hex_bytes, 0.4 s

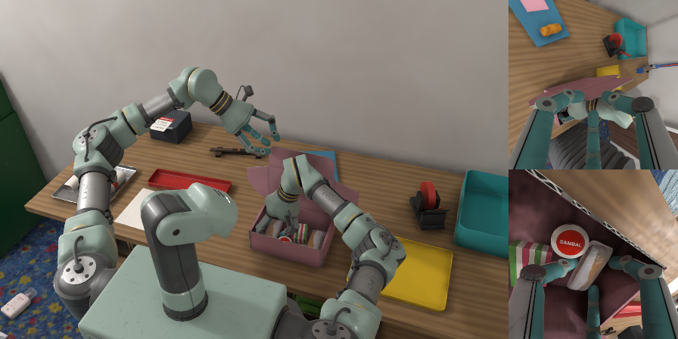R -5 986 928, -31 94 11, -89 -33 31, 54, tips 0 -36 147, 30 17 146, -30 17 146. L -2 737 996, 69 72 -8, 72 -69 6, 30, tips 0 23 147, 20 -12 147, -20 -11 146. Base. Camera 1017, -3 64 77, 100 5 0

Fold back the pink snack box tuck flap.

82880066A8047F17DD9D380080080080080080080080080080A7F78F5800800800DB68007C97F07CF81A7EF8358197EB800800800
